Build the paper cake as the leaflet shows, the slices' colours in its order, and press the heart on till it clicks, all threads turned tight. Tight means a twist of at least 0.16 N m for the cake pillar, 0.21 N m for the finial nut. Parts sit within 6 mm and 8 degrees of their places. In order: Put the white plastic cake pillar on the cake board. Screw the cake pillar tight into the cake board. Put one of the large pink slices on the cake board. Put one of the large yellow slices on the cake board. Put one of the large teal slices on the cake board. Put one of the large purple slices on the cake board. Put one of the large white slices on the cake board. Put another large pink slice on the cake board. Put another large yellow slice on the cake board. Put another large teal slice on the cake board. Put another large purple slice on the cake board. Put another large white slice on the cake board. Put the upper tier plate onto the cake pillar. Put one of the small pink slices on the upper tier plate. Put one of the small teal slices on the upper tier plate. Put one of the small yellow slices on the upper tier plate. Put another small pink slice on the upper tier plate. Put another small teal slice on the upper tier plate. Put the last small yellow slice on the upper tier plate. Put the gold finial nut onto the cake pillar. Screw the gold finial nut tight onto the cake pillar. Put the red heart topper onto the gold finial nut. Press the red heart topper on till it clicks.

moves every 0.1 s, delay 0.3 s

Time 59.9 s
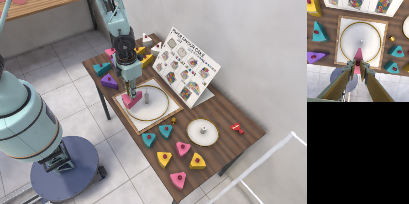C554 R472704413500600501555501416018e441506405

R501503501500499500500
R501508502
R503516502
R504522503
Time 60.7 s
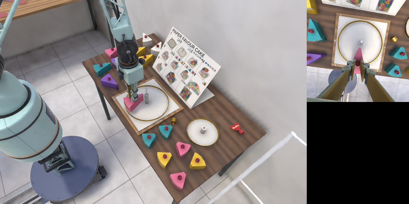C554 R474713414499600500556500417018e449513408

R501512501
R500509500
R499507500
R500504500500500500511
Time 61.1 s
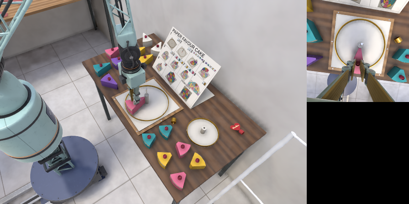C554 R476720415500600500556500417018e455519410

R500502500
hold
hold
hold
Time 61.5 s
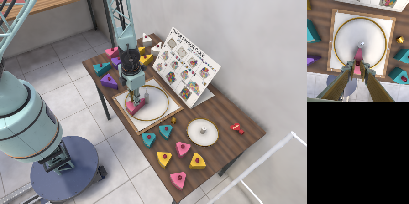C554 R475722415500600500556500417029e457521410

hold
R500492501
R500484503500500499500
R498476510
R496475520500500500509
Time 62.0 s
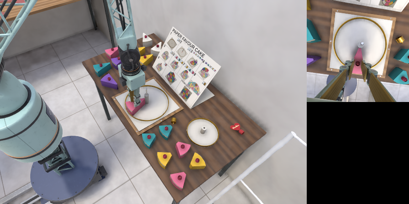C554 R475721415500600500556500417029e456520410

R493480534
R491490547
R491499556500499501500
R490503560
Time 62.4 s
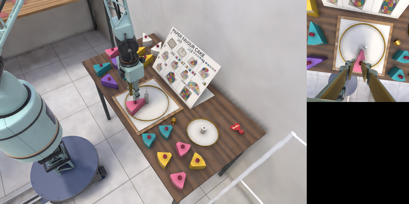C554 R474711423501600500555499417031e446512415

R491504560
R494505561
R499505560
R503504561502499500500
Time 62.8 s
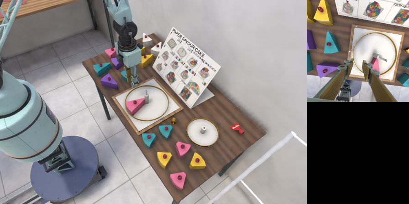C554 R470711447501600498556498417038e440514433

R508504560
R512504559
R518505558
R521505558
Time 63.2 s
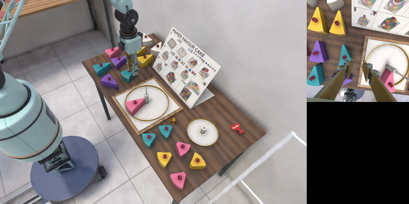C554 R471713472501600498557498418038e436518449

R523505556
R522505553
R520504545
R516503536503499499500
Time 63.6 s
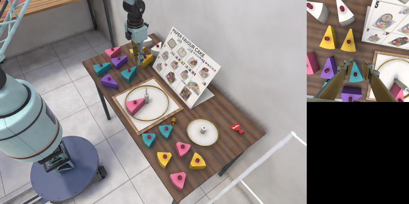C554 R479715497500600498557498418038e436527461

R511503524
R507502514
R503501506502500499500
hold
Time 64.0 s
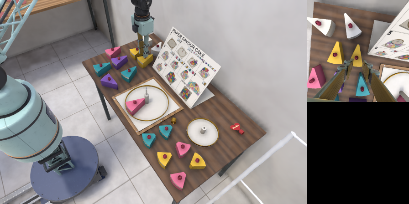C554 R486716512500600498557499418038e437534469

hold
hold
R501505500
R501512500
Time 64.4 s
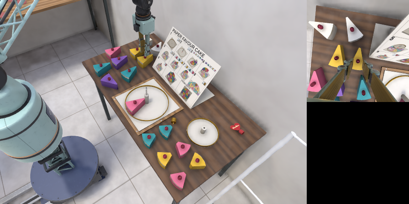C554 R487716514500600500557499418038e437534469

R500519500
R500520500
R500515500
R500508500
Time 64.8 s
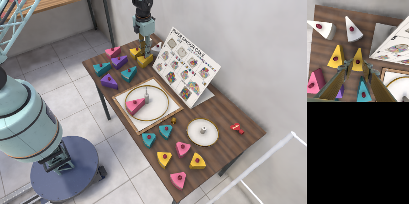C554 R487721514500600500557500418038e439537470

hold
R500500500
R500500500500501500476
hold
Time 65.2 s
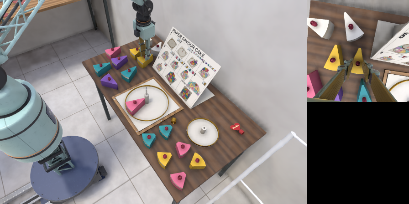C554 R487725514500600500557500418038e440540472

hold
hold
hold
hold
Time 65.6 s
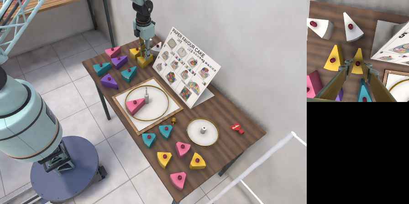C554 R487725514500600500557500418021e441540472

hold
R500500500500500500494
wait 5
R500492500
R500482499
R498468494500499500500
R497461487500497501500
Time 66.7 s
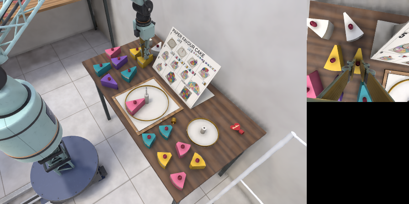C554 R487724514500600500557500418018e440539471

R495463475500496501500
R493472462499494501500
R490482450499492501500
R488487442499491501500
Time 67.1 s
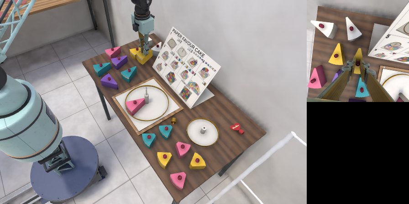C554 R486709508501600501560500420018e435527463

R488491438499491501500
R487491438498491502500
R487491439497491502500
R487491439497490501500
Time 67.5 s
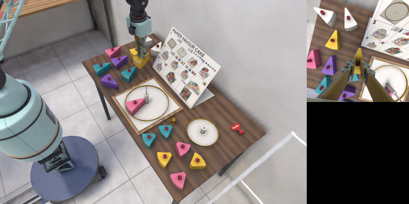C554 R481703485502600502569501428018e433516449

R488492438497490501500
R489491438498490501500
R492492439498491501500
R496491440498491501500
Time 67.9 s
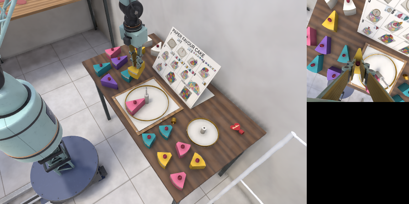C554 R476699459501600502579500439018e432507433

R502492441497491501500
R508492441497491501500
R513494443497491501500
R517496446498492500500
